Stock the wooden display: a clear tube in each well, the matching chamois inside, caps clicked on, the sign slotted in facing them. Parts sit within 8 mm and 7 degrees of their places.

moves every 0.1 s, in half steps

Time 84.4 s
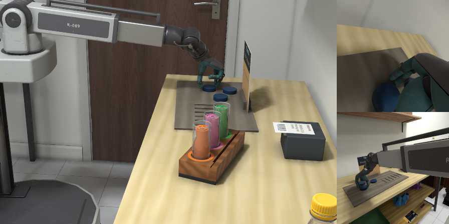C522 R545662718498600503587501550059t515509622i523583623m506583623r491531579l482532570e499608699

Rt500504500i500496500m500495500
Rt500504500i500496500m500495500
Rt500504500i500495500m500495500
Rt500504500i500495500m500495500
Rt500499500i500495500m500499500
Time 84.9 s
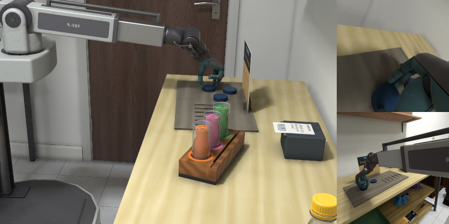C522 R545662718498600503587501550047t515514622i523575623m506577623r491531579l482532570e499608699

Ri500495500
Ri500494500
Rt500505499i500498499m500497499
Rt501511499i500498500m500495499r500499497l501500498
Rr500499496l501499497
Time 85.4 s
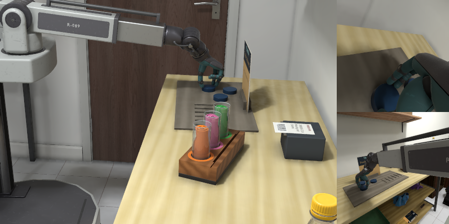C522 R545662718498600503587501550045t515514622i524572623m506575623r491531578l482532570e499608699

Rt500508499i499496499r500499496l501499497
Rt500508499i499494499m500494499r500499496l501500497
Rt500507499i500494499r500499496
Rt500508499m500494499r500499496l501500498
R500500500i500496500
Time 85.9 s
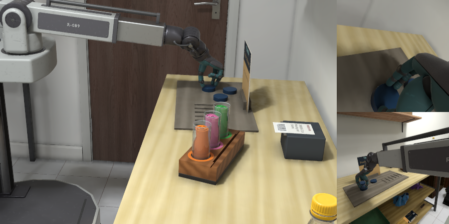C522 R545662718497600503587501550037t515518622i524568622m507572623r492530573l483531565e499608699

R500498500t500510499i499496500r500500497
Rt501510498m499495499r500500497l501500499
Rt501511497i499496499m499494498r500500497l501500498
Rt501512497m500493498r500499496l501500497
Rt501513497i500495499m500492498r500499496l501500497
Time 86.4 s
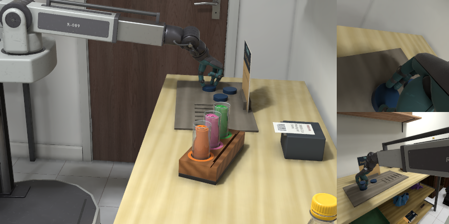C522 R545661718498600503587501550033t515520621i523564622m506573623r492529569l483531561e499607699

Rt501514497r500499496l501500497
Rt501508498i500501500m500494498r500500496l500500497
R502500499t501513497i500499499m500490497
R502498499t501512497m500491497r500500497
Rt501510498i500499500m499492498r500500497
Ri500501501
